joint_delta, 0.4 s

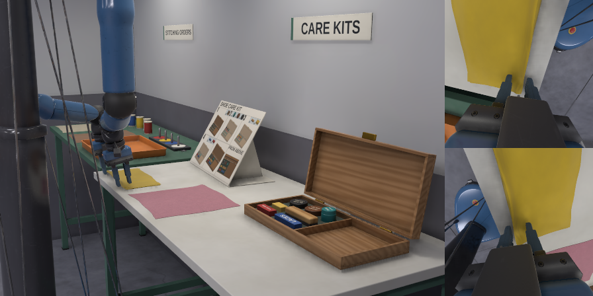R joints -50 -8 86 -10 -76 -5, 298 -14 22, 15 -9 -99, 83 -53 17, 30. L joints -7 -7 84 4 -69 -117, 405 158 20, 14 -9 -99, -83 54 -16, 30. Torso joints 845. Base. Camera -1067 -1305 525, 83 53 -20, 54 -84 0

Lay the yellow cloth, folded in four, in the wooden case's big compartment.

R477487574503431533500 L515470580501449489500 B500500500
